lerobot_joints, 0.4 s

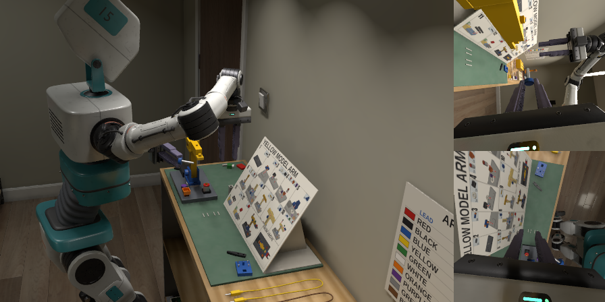R joints 139 56 -120 108 -62 95 150, 400 -290 1073, 0 0 -100, -97 26 0, 32. L joints 48 39 -80 132 37 -12 -69, 293 -134 1018, 10 -99 -4, 5 -4 100, 25. Torso joints 341. Base. Camera -354 -1464 1706, 49 77 -40, 85 -53 3
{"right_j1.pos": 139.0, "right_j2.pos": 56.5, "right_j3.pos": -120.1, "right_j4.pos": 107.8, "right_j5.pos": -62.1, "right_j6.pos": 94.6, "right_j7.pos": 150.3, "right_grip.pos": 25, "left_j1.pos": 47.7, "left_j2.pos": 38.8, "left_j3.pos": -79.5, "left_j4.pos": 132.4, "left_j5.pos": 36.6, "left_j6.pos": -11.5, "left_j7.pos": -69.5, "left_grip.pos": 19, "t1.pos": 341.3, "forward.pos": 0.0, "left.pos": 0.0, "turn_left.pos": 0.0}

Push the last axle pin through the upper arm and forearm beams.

{"right_j1.pos": 139.0, "right_j2.pos": 56.4, "right_j3.pos": -120.1, "right_j4.pos": 107.9, "right_j5.pos": -62.2, "right_j6.pos": 94.6, "right_j7.pos": 150.3, "right_grip.pos": 25, "left_j1.pos": 45.5, "left_j2.pos": 40.4, "left_j3.pos": -82.2, "left_j4.pos": 130.7, "left_j5.pos": 33.5, "left_j6.pos": -4.9, "left_j7.pos": -73.0, "left_grip.pos": 11, "t1.pos": 341.3, "forward.pos": 0.0, "left.pos": -0.1, "turn_left.pos": 0.0}
